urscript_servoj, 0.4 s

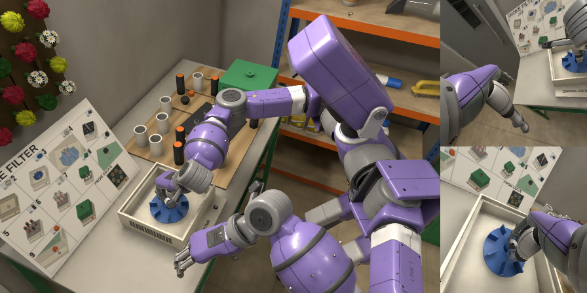R joints 117 7 -89 77 52 -107 114, 598 -11 55, 1 0 -100, 65 -76 1, 18, tips 12 28 124, 23 61 125, 6 60 125, -10 40 59. L joints 125 68 -70 120 74 -87 50, 503 253 202, 0 0 -100, -100 0 0, 96, tips 15 12 123, 21 -106 124, 4 -106 125, -13 -107 122. Torso joints 362. Base. Camera 536 566 882, -10 -69 -72, -99 11 4
servoj([2.0417, 0.1193, -1.5457, 1.3359, 0.9058, -1.8636, 1.9857]) # right
rq_move(208) # right
set_thumb([0.012, 0.028, 0.124]) # right
set_index([0.023, 0.061, 0.125]) # right
set_middle([0.006, 0.060, 0.125]) # right
set_ring([-0.010, 0.040, 0.059]) # right
servoj([2.1818, 1.1823, -1.2186, 2.0908, 1.2936, -1.5126, 0.8787]) # left
rq_move(0) # left
set_thumb([0.015, 0.012, 0.123]) # left
set_index([0.021, -0.106, 0.124]) # left
set_middle([0.004, -0.106, 0.125]) # left
set_ring([-0.013, -0.107, 0.122]) # left
set_torso([0.362])
set_base([0.000, 0.000, 0.0000])

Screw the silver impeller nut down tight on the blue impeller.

servoj([2.0931, -0.1610, -1.6500, 0.7541, 1.1647, -2.0021, 2.3792]) # right
rq_move(247) # right
set_thumb([0.018, 0.044, 0.120]) # right
set_index([0.022, 0.054, 0.123]) # right
set_middle([0.006, 0.055, 0.123]) # right
set_ring([-0.010, 0.042, 0.056]) # right
servoj([2.1790, 1.1817, -1.2200, 2.0905, 1.2915, -1.5095, 0.8797]) # left
set_torso([0.363])
set_base([0.000, 0.000, 0.0002])
